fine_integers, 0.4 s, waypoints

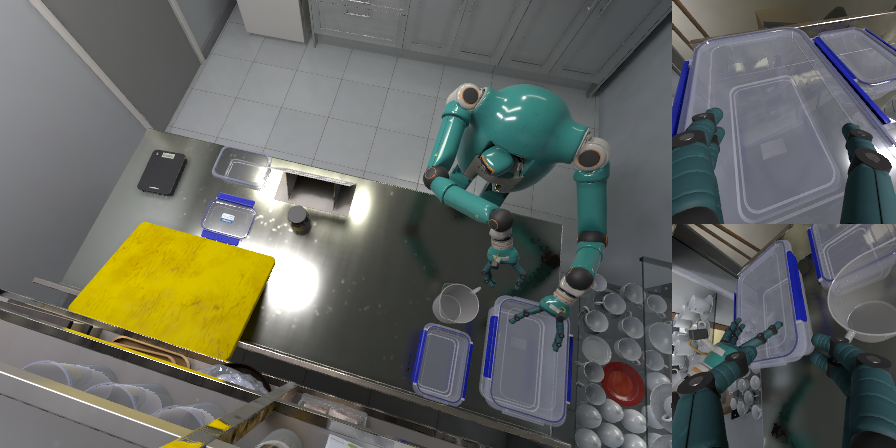R 582 170 1111, 49 54 -68, 15 -82 -55, 60, tips 0 -39 146, 12 38 146, -12 38 146. L 650 347 1008, 80 -3 -60, -7 -100 -5, 126, tips 0 75 146, 12 -74 146, -12 -75 146. Base. Camera 1027 -164 2246, -29 -21 -93, -51 86 -4
58248,16975,111069,-24389,38,-7051,5967,0,-3914,14579,1152,3775,14638,-1151,3750,14642,64969,34738,100760,-27984,1368,-13910,12610,0,7484,14560,1152,-7426,14647,-1151,-7550,14615,0,0,0

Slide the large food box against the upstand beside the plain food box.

58168,17000,111121,-24383,34,-7072,5957,0,-3961,14494,1151,3780,14637,-1152,3766,14649,64940,34879,99369,-28030,1360,-13566,11774,0,7040,14713,1152,-7349,14662,-1151,-7141,14712,1443,384,-4
